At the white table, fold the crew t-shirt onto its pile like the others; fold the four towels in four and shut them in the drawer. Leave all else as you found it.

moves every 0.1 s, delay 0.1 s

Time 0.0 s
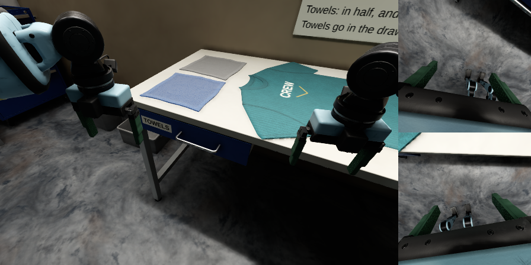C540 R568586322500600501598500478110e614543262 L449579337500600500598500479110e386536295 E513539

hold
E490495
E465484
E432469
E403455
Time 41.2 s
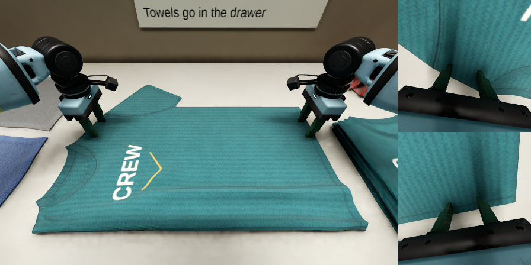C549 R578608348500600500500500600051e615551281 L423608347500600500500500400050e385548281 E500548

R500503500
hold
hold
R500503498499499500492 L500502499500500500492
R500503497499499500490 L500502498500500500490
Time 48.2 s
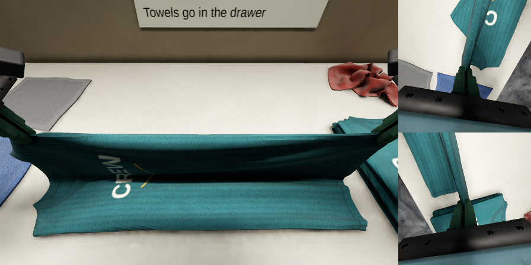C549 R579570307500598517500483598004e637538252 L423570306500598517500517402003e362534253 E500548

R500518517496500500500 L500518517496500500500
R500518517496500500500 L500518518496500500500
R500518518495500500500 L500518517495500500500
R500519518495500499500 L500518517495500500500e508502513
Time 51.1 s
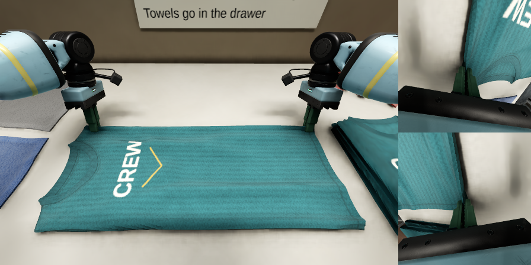C549 R579606345500594466500534594004e601551291 L423606344500594466500466406003e398549290 E500548

R500498501 L500498501
R500497502500500500512 L500497501500500500511
R500493502501500500500 L500493502501500500500
R500488503502500500504 L500488503502500500504
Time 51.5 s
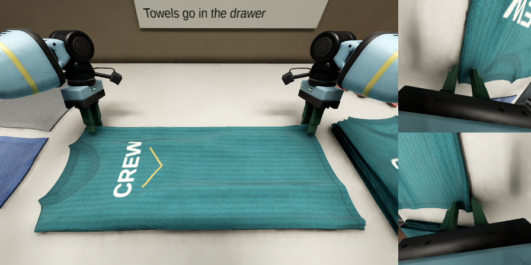C549 R579605345500594466500534594028e600551291 L423605345500594466500466406027e399548290 E500548

R500482504504500500500 L500483504503500500500
R500480504504500500503 L500480504504500500504
R500482504504500500500e504487498 L500482504505500500500
R500487503504500500500 L500487502505499500500e493489497
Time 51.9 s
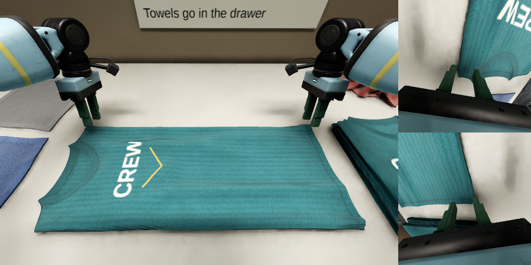C549 R579598347500595470500530595035e602548290 L423598346500595470500470405035e398545290 E500548

R498493501504501499500 L502493500504498501500
R495497500504503499504 L505497496503497501503
R490500500504505499500 L510500492503495501500
R486501499503508498500 L514500489504493502500
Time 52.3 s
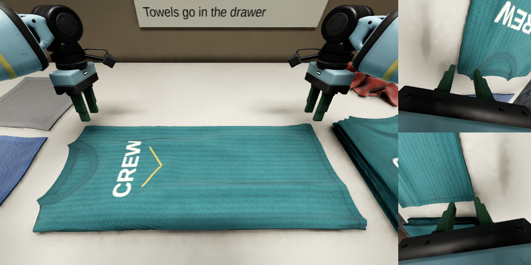C549 R578594347500597476502524597039e604544289 L424594346500597476503476403038e395541288 E500548

R481501498503510498500 L518501485504490502500
R477501498503512498504 L521501482503487502504
R474501498503515497500 L525501479503485502500
R471501498503517497500 L528501476503484503500
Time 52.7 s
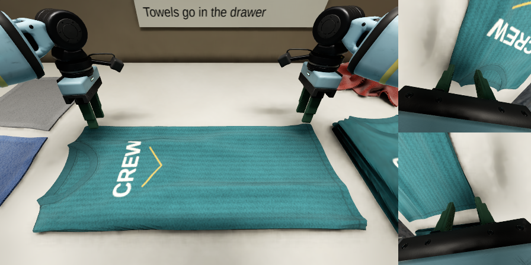C549 R570594347500598481517519597043e604545289 L432594340500598481518482403042e390541285 E500548

R469501498503517497500e491497504 L529501474503483503500
R468501498503517497503 L531500474503482502504
R468500498503518498500 L532501474503481502500
R468502498503519498500 L531502474502481502500e505495503
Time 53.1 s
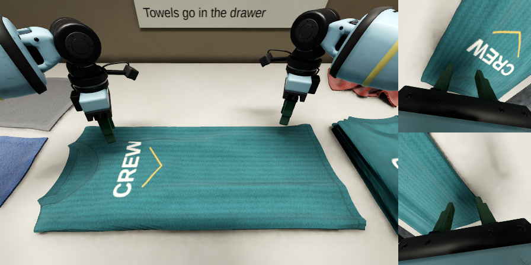C549 R557595346501599486541513590046e600544291 L444595329500599487542488410046e388540284 E500548

R468501498503519498500 L531501474502481502500
R467501498502518498504 L531501473502481501503
R467500498502519498500e482497507 L531500473502481501500
R467501498502519498500e482496506 L532501473502481501500
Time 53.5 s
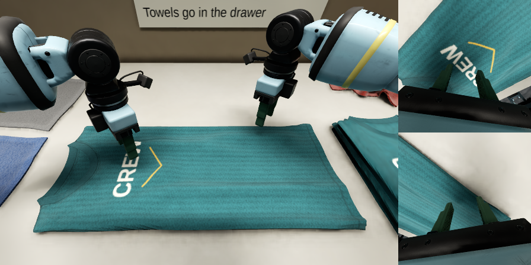C549 R543595345500599490565508576050e593545294 L458595318500600490566493425049e391538285 E500548

R468501498503518498500e483497505 L531501473502482502500
R468502497502519499503e481499506 L532501473502481501503
R468501498502519499500 L531501474502481501500
R467501498502519499500 L532501474502481501500
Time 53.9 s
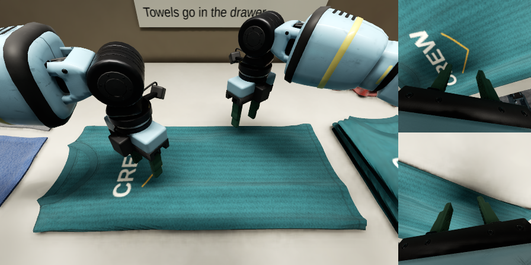C549 R528596344500600493584503554053e585543297 L472596306500600494584497446052e398536289 E500548

R468502497502518499500 L531501474502481501500
R468501497502518499504 L531501474502481500504e528492509
R469501498502518500500 L530501475502482500500e527491508
R471501498502516500500 L527501477501484500500e528493507
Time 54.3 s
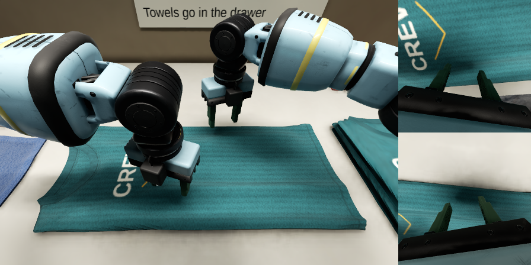C549 R514596343500600496596501529057e575543299 L486596295500600497596500472056e409534294 E500548

R476501499502514500500 L524501479501486500500
R479500499502513500503 L521500482501487500504
R483501498501510500500 L516501486501490500500
R487500499501507500500 L512500490501493499500
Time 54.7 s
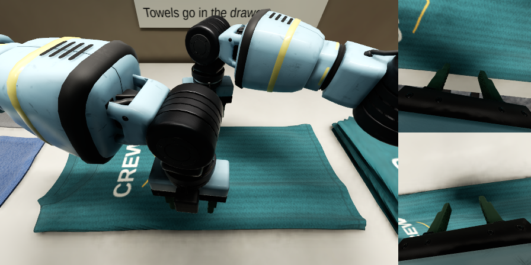C549 R503597343500600499600500507060e566543300 L496597286499600499600500493060e421531296 E500548

R493500500 L507500495501496499500
hold
R500500500500500500500
hold
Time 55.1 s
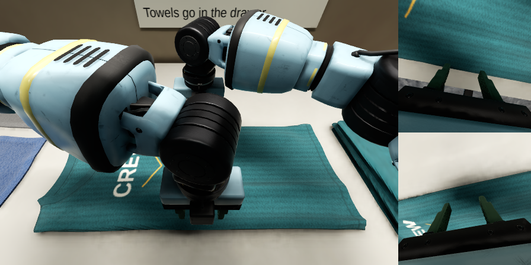C549 R500597342500600500600500501060e563543300 L500597283500600501600500500060e425531297 E500548

L500501500
R500503500 L500503500
R500507501 L500506500
R500510501 L500510500
R500511501 L500512500
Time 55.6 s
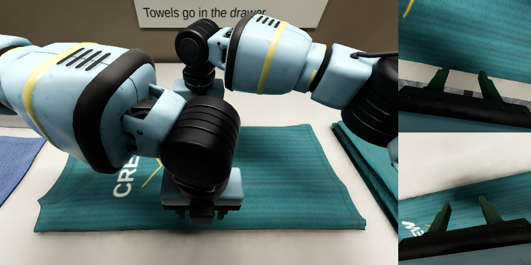C549 R500598342500600500600500501060e563544300 L500598283500600500600500500060e425532297 E500548

R500512501 L500512500
R500513501e499502500 L500513500
R500513500e500503500 L500513500
R500511501 L500511500
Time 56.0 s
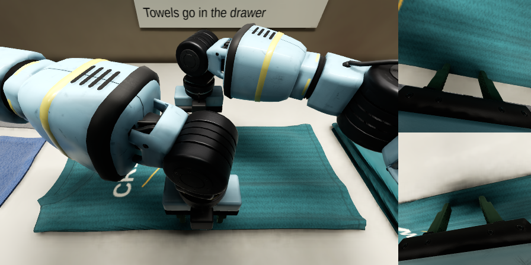C549 R500604343500600500600500501060e563546300 L500604283500600500600500500060e426535298 E500548

R500510501 L500509500
R500507501 L500507500
L499504500
hold
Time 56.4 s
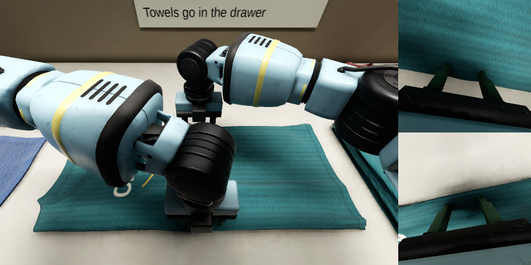C549 R500607343500600500600500501060e563548300 L500608283500600500600500500060e426537298 E500548

hold
hold
R500502500500500500492 L500501501499500500490
L500501501499500500490
hold
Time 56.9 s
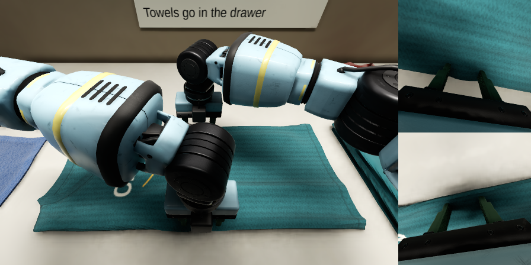C549 R500607343500600500600500501052e563548300 L500608283500600500600500500051e426537298 E500548

L500501500500500501503
R500502500500500500493 L500501500500500501495
L499501500500500500500
hold
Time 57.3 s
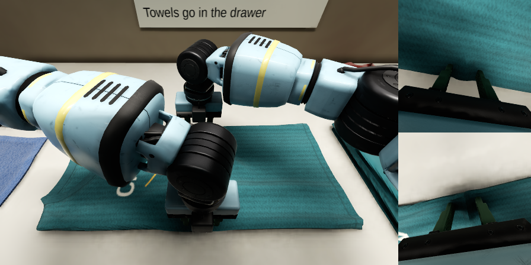C549 R500607343500600500600500501045e563548300 L500608283500600500600500500046e426537298 E500548

hold
R501502500500500500493 L500501500500500500493
hold
hold
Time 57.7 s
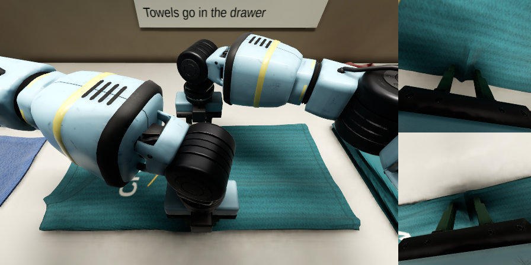C549 R500607343500600500600500501038e563548300 L500608283500600500600500500039e426537298 E500548

hold
R500502500499500500494 L500501500500500500493
hold
hold
R500502499500500500492 L499501500500500500493
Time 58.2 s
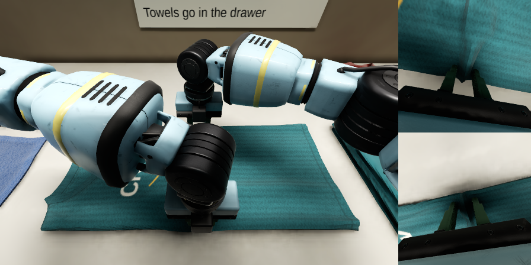C549 R500607343500600500600500501032e563548300 L500608283500600500600500500032e426537298 E500548

hold
hold
R500502500500500500494 L500501501500500500493
hold
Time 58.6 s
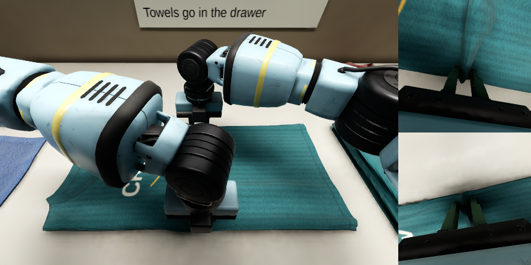C549 R500607343500600500600500501025e563548300 L500608283500600500600500500025e426537298 E500548

hold
R500503500500500500492 L500502500499500501493
hold
L500501500500500500500
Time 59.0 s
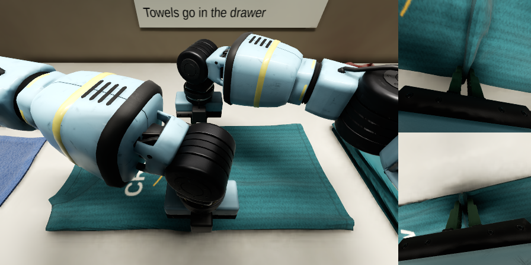C549 R500607343500600501600500501012e563548300 L500608283500600500600500500012e426537298 E500548

hold
R501502500499500500496 L499501500500500500496
hold
R500503500
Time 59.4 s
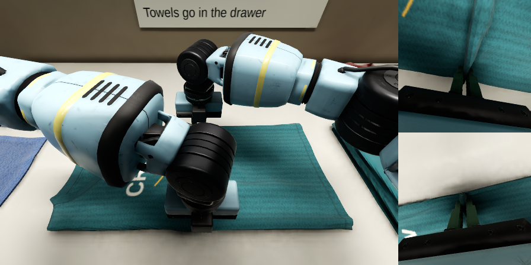C549 R500607343500600500600500501009e563548300 L500608283500600500600500500009e426537298 E500548

hold
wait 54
R500498500500501500500 L500496501
R501492500 L499491501
R501486501501500500500e502497500 L499485501501500500500e498488498
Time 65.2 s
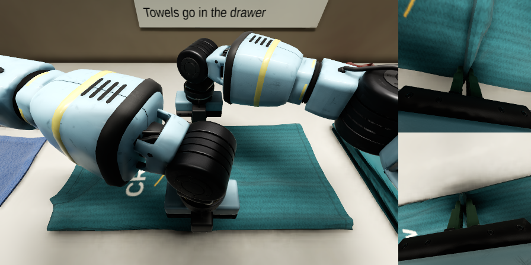C549 R500606343500600500600500500009e563548300 L500606283500600500600500500009e426537298 E500548

R501482501501500500500e501489500 L499482501e498485497
R501480501501501500500 L500480501501501500500
R501477502 L499478502
R501476502501501500500 L499476502501501500500
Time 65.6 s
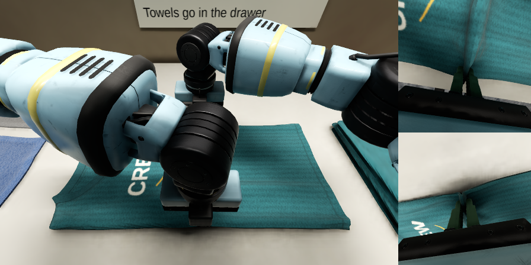C549 R500599344500600501600500500009e563544300 L500599284500600502600500499009e425532297 E500548

R501475502 L499475502
R501474502501501500500 L499474502501501500500
R501474502 L499474502
R501474502501502500500 L499474502501501500500
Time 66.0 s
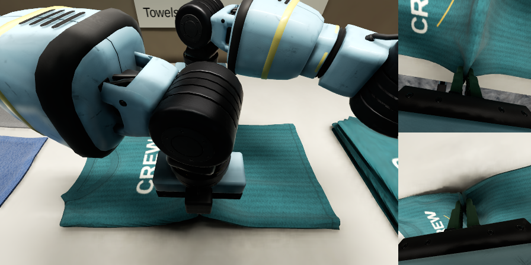C549 R501587345500600503600500498009e563539300 L499587284500600503600500498009e424526296 E500548

R501474502e498483498 L499475503501502500500e498493497
R501475503501502499500 L499476503501502500500e498484494
R502477503502502499500 L498477502501502501500e497482494
R502478503502502500500 L497477503502502501500e496486495
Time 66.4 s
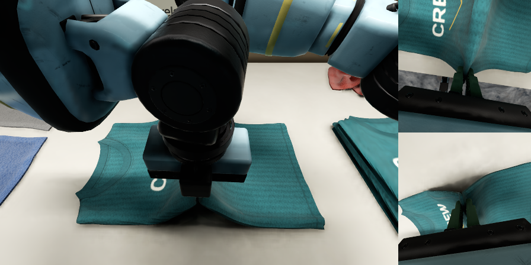C549 R501576346500600504600500495009e562532298 L498576285500600505600500496009e422521293 E500548

R503479504502503501500 L497479505502503500500e496490495
R504479505502504501500 L495479506502505500500
R505477506502506500500 L493477507502506501500
R506477506502508500500 L491477508502507501500
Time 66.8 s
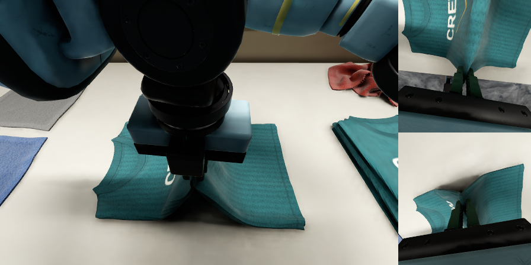C549 R503567347500600508600501490009e562527297 L496567287500600507599501490009e420515291 E500548

R507478507503509501500 L490478510503508501500
R508478507503509501500 L488478511503510501500
R509478507503510501500 L488478512503511501500
R509478507503511501500 L487478513503511501500
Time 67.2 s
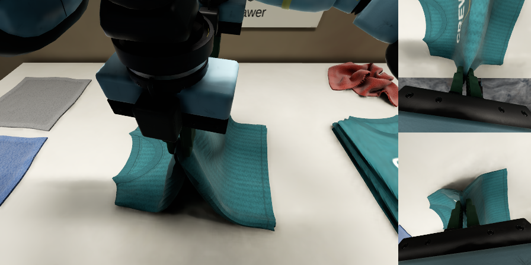C549 R506557350500599511597503477009e562523296 L492557292500599511597503477009e416512289 E500548

R510479507503512501500 L487479514503511502500
R510479506503512501500 L487479515503512502500
R510480506503512502500 L487480515503512502500
R506488504 L492488510502507502500
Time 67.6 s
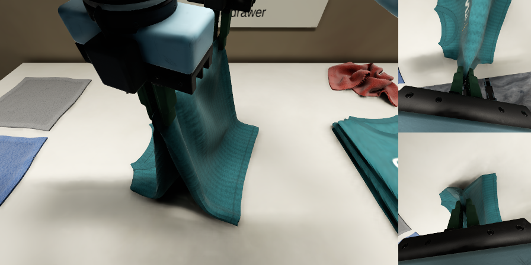C549 R510548353500599516592506461009e563518295 L486547298500599516592506460009e412511287 E500548

R502496501
R500500500500501500500 L500500500
hold
hold
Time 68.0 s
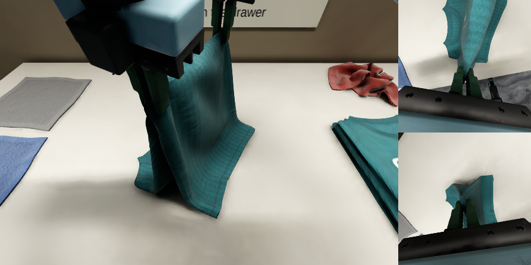C549 R511545353500599517590508456009e563517294 L485545299499599517590508457008e411511286 E500548

hold
R504492502501505501500 L495492508502505500500
R508484504503510502500 L489484515503511501500e492496495
R510481504504512502500 L487481517503513502500
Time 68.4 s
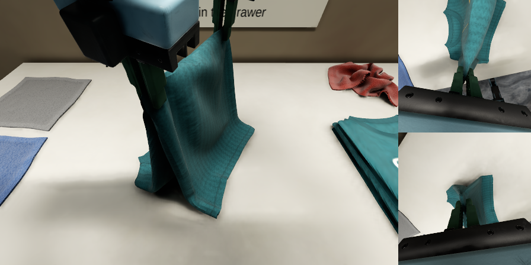C549 R512543354500598518587509452009e563516294 L483543302500598519588509452008e410511286 E500548

R510482503503512502500 L488482517503512503500
R509484503503512502500e503489495 L490483517504511503500
R509484503503511502500 L491484518504511503500
R509484501504511503500 L491485517504511503500
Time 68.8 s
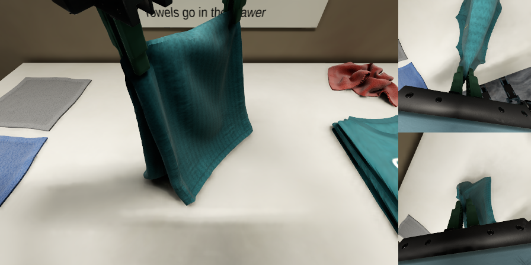C549 R516536355500597523577515438009e565512292 L478536309500597523577515438008e407509284 E500548

R509485501504511503500 L492485517504511503500
R509486501504512503500 L492485518504512503500
R509486500504512503500 L492486520504512504500
R509485500504512504500 L493486522504512504500
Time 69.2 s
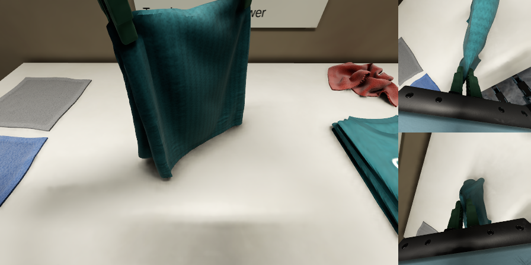C549 R520530356500596529564522427009e568509290 L474529317500596529564522427008e407509284 E500548

R509485500504513504500 L494486522505513504500
R509486499504513505500 L494486522505513504500
R508487498505513505500 L494486523505513505500
R508487498505513505500 L496487523505513505500e505494499
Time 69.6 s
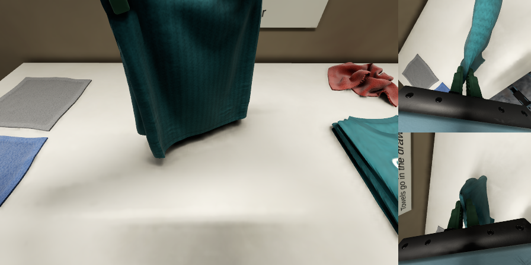C549 R524523356500594535548531418009e572507289 L471523327500594535548530418008e408508284 E500548

R507487497504513505500 L497487523505513505500
R507488497504512505500 L497487523505512505500
R505489497504511505500e509493493 L497489523505511506500
R505489497504511505500 L498490522505511506500
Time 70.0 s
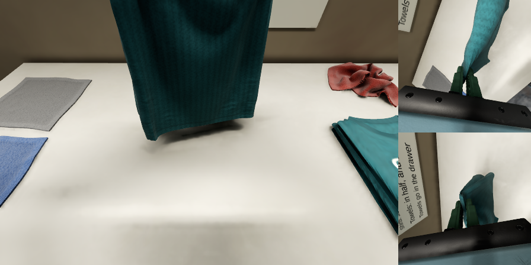C549 R527518354500591541529539413009e577504287 L470518337500591541529539413008e410507284 E500548

R504489497504511505500 L499489520504511505500
R503490497504509504500 L500490519504510504500
R503491498504509504500 L500492518504509504500
R502493498503508504500 L500493516504507504500
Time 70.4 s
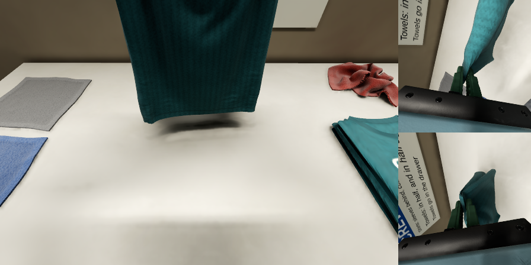C549 R529513353500589547513546412009e580502284 L469513346500589546512546412008e414505284 E500548

R502494498502507504500 L501493513503506504500
R501494498502505503500 L501494510502505503500
R501495498502504502500 L501496508502504502500
L500497505
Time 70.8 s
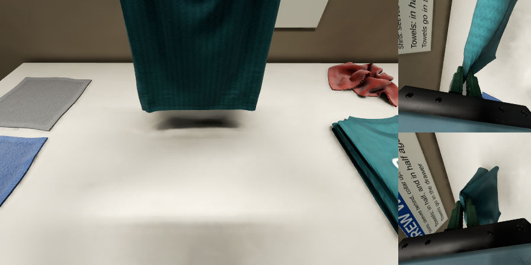C549 R529511352500587550502550413009e581501283 L469511351500587549502549413008e417504285 E500548

L500499502501501501500
hold
hold
hold
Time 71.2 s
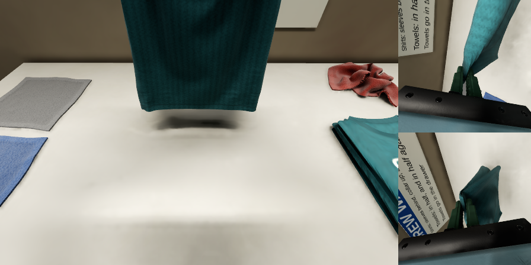C549 R530510352500587550501550413009e581501283 L470511352499586550500550414008e418504285 E500548

hold
hold
hold
hold
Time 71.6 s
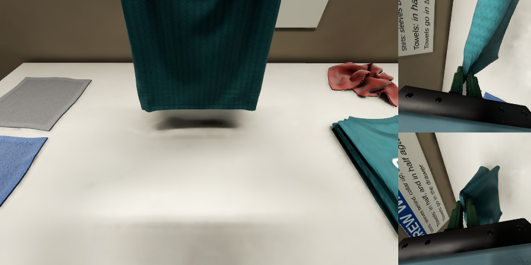C549 R530511352500587550501550413009e581501283 L470511352499586550500550414008e418504285 E500548

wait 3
B499499500
B499497500
L500499499 B499494500
B499492500
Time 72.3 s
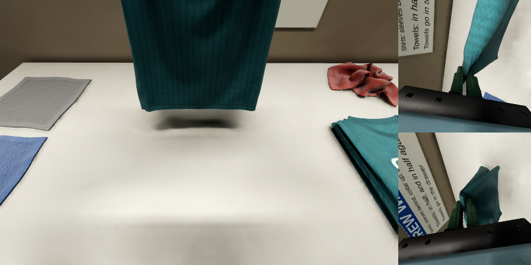C549 R530510352500587550501550413009e581501283 L470511352500586550500550414008e418504285 E500548

B498489500
B497486500
B497484500
B496482500
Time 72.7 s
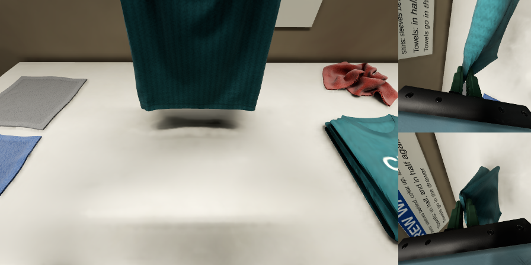C549 R530511352500587550501550413009e581501283 L469511352500586550500550414008e417504285 E500548

B496480500
B496477500
B495475500
B495473500
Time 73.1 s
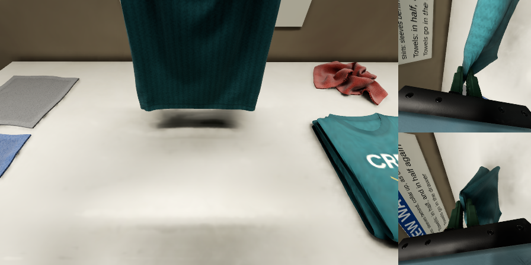C549 R530511352500587550501550413009e580501283 L469511352500586550500550414008e417504285 E500548

B494472500
B494470500
B494468500
B494467500
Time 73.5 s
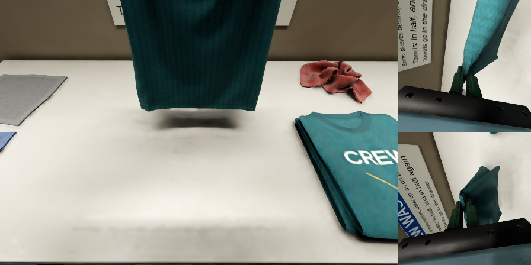C549 R530510352500587550501550413009e580501283 L469511352500586550500550414008e416504285 E500548

B493465500
B493464500
B493463500
B492462500
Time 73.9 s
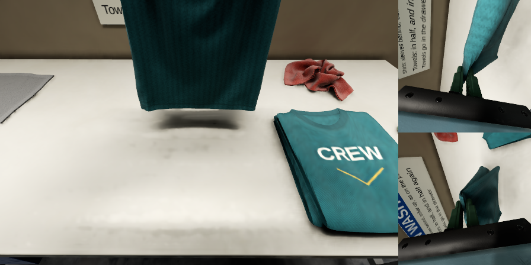C549 R530511352500587550501550413009e579501283 L469510352499586550500550414008e416504285 E500548

B492461500
B492460500
B492460500
B492460500
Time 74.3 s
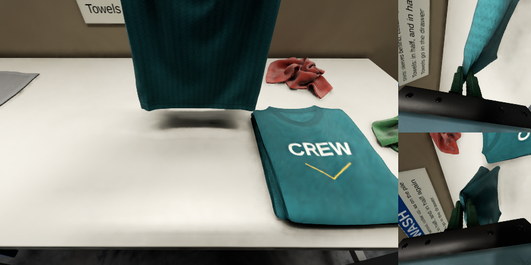C549 R530511352500587550501550413009e579501283 L469510352499586550500550414008e416504285 E500548

B492460500
B492460500
B493460500
B493461500
